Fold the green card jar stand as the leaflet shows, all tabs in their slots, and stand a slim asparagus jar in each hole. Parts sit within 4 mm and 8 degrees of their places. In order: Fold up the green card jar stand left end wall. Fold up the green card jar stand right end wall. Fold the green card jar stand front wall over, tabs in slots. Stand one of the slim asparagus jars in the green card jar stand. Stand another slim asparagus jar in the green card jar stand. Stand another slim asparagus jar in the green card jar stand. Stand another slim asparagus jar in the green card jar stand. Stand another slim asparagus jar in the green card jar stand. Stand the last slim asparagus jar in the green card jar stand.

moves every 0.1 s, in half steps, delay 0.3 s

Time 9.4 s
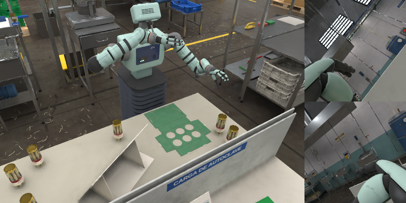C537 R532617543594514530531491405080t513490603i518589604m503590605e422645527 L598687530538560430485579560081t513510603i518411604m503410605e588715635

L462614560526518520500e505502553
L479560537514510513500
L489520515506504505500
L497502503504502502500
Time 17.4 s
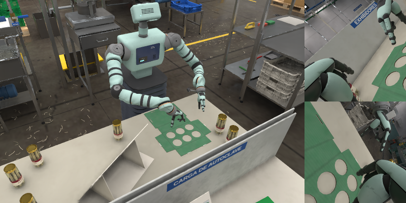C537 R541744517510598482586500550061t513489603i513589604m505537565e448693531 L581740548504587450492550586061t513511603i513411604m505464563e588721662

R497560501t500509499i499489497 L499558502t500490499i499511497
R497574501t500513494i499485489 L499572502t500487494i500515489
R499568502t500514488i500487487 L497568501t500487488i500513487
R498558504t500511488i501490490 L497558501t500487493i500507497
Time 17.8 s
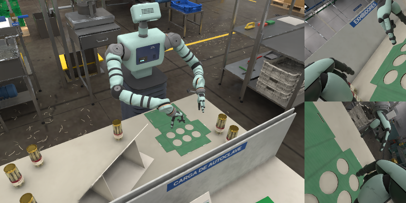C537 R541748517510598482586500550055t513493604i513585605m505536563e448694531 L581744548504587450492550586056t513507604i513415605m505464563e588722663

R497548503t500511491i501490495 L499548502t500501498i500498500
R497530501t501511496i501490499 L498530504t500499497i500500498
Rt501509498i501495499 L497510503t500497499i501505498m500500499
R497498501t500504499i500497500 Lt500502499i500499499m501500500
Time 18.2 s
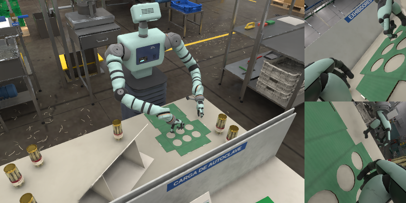C537 R541763517510598483586500550031t513509593i513568592m505536563e451702536 L581759548504587450492550586032t513491595i513430596m505464563e582726663

Rt500501500i500499500 Lt499499497i499500498m501500500
Lt500494500i500506498m500500499
Rt500501500 Lt501483498i502517495m500500497
Rt500500499i500497499 Lt500500498i500499499m499500500
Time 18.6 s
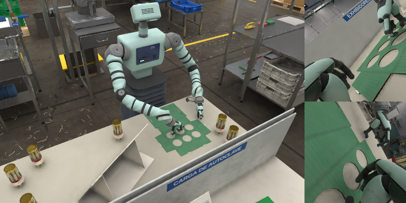C537 R540766517510598482586500550018t514518590i514561591m505536563e452704538 L581762548504587450492550586033t513492595i513430595m505464562e581727663

Rt500501500i500499500 Lm500500501
hold
hold
Ri500501500
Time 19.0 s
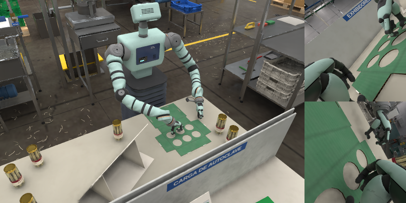C537 R540766517510598482586500550017t514518590i514559591m505536563e452704538 L581762548504587450492550586021t513484593i514438591m505464561e581727663

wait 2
R497498503t500501500i500498500
R494502504t500504499i500496499m500500498
R491504505t500502500i500499500m500501500
R491504505t500501500
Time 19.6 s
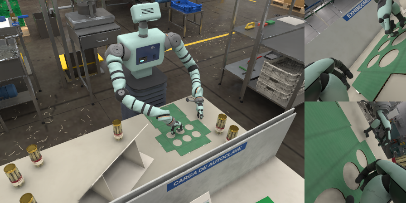C537 R540766517510598482586500550017t514519591i514560591m505536563e452704538 L581762548504587450492550586032t513491591i513430592m505464562e581727663

R491504505m500500501
R494506504t500499500
R497506503
R497506501
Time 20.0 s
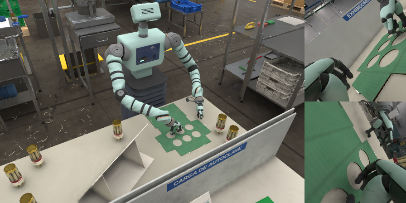C537 R539768518510598482586500550014t514521591i514558591m505537562e451705538 L581762548504587450492550586032t513491591i513430592m505464562e581727663

R497510501
R497496501i500501501
R497496501
Ri500501501
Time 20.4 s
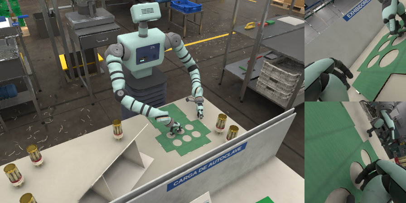C537 R539769518511598482586500550014t514520590i514558590m505537562e451706538 L581762548504587450492550586032t513491591i513430592m505464562e581727663

hold
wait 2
Rt501502500i500499501
Rt501505500i500496501
hold
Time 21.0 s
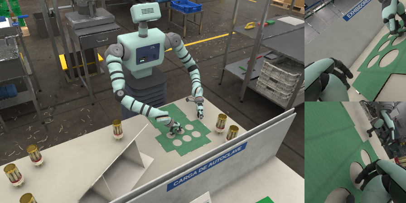C537 R539769518511598482586500550015t514520590i514559591m505537562e451706538 L581762548504587450492550586032t513491591i513430592m505464562e581727663

Ri500495500
R497498501t500502500i501495500
Ri501495500
Rt500502500i501495500
Rt500502500i500496500
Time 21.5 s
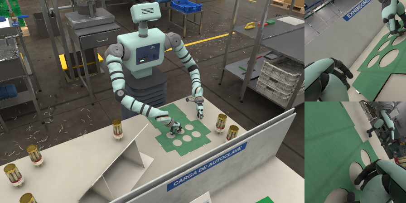C537 R539769518511598482586500550009t515524590i514555591m505536562e451706538 L581762548504587450492550586032t513491591i513430592m505464562e581727663

Rt500499500i500499500
Rt500501499i500498499m500500499
Rt500503498i500497498m500500497
Rt500504498i500496498
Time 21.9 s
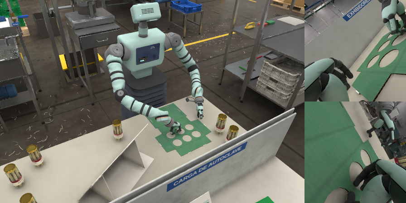C537 R539769518510598482586500550006t515525591i515551592m505536562e451705538 L581762548504587450492550586032t513491591i513430592m505464562e581727663

Rm500500497
Ri500497499m500500497
Rt500502499
Rm500500498
R497500501i500498499
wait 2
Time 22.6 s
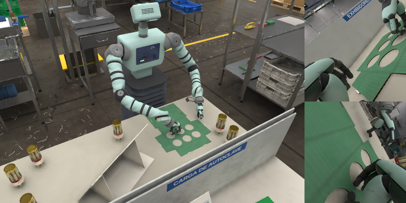C537 R539769518510598482586500550006t514525590i515551591m505536557e451706538 L581762548504587450492550586032t513491591i513430592m505464562e581727663

R499488502501500498500 L491502505
R499478502502500496500t500503499i500497499 L484508506
R497472501502500496500t500502499
R497472501502500496500i500497499 L495498502
R497472501502500495500
R499474502502500495500
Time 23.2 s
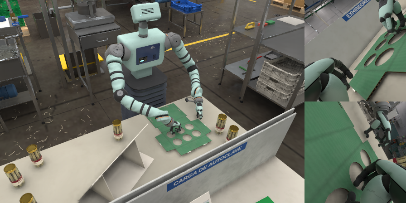C537 R539767518512598483586499550006t514525590i515551591m505536557e450705538 L580763548504587450492550586032t513491591i513430592m505464562e579729663

R499484502
hold
hold
Rt501503499i501496498m500500501 L499498493
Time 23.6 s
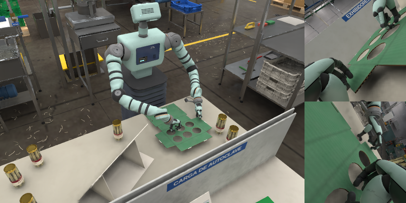C537 R539761518515598485586495550006t514525590i515551592m505536557e447704536 L579763548504587450492550586032t513491591i513430592m505464562e579729663

Rt501506498i501493497 L499498482
Rt501510496i502490495m500501499 L499496478
Rt501511495i502489494m500500498 L500496476
Rt501512495 L501496478
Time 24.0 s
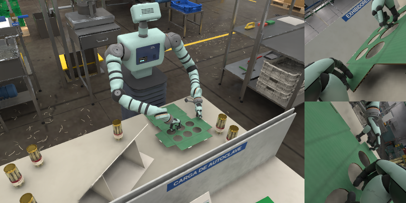C537 R539761518515598485586495550006t514525590i515551592m505536557e447704536 L579764548504587450492550586032t513491591i513430592m505464562e579729663

R499498502i502489494m500500498 L500496480
R498506504499500502500 L499496488
R498516504498500504500m500501498
R499520502498500504500
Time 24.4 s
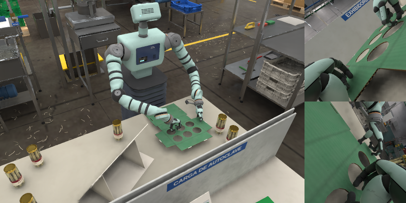C537 R539761518515598485586495550006t514525590i515551592m505537555e447704536 L580764542504587450492550586032t513491591i513430592m505464562e579728657

R499520502497500503500 L497494501
R497522501496500505500 L495484498
R497520501 L491476496
R498510504499500502500 L487472494
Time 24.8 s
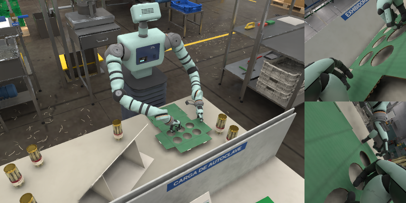C537 R539765518513598484586497550006t515525591i515550592m505537553e449705537 L580764541504587450492550586032t513491591i513430592m505464562e579728656

R497506503499500502500t501515493i503487493 L482472492
Rt502517491i503485491 L479474488
Rt503519490i504483489 L477476488
Rt503521488i504482487 L475480487t502499499
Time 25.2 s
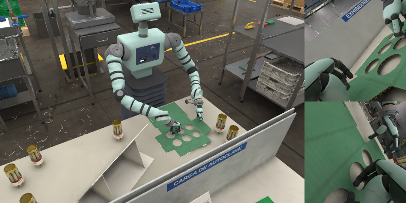C537 R539768518511598482586499550006t514525591i515550591m505538553e450706538 L578760540505587450492550586033t512492591i513430592m505464562e579728655

Rt503523486i504480485 L473486488
R499502502t503524485i505479484 L471490487500498500500t503499499
L472494485502496501500
L472500485506492501500
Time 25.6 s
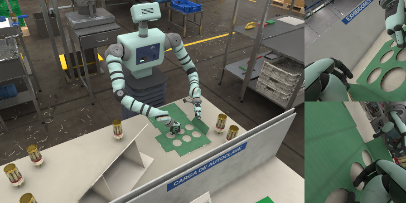C537 R539768518510598482586500550006t514525591i515550592m505538553e450706538 L574756537505587450492550586032t511492591i513430592m505464562e577729652

L472506483511488500500
L474510484511486500500
L477514488510484502500
L481520489510484502500t503500500
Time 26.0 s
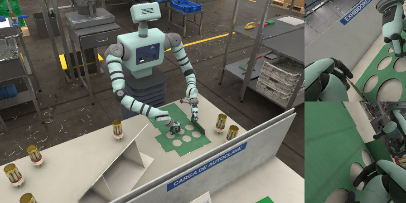C537 R539769518510598482587500550006t514525591i515550592m505538553e450706538 L569756534506588453490548587032t512491591i513430592m505464562e572732648

L484524491512486503500e474502475
L488526492512486503500e491496476
L494524495510486502500e494496480
L496514498t501501500e495498487
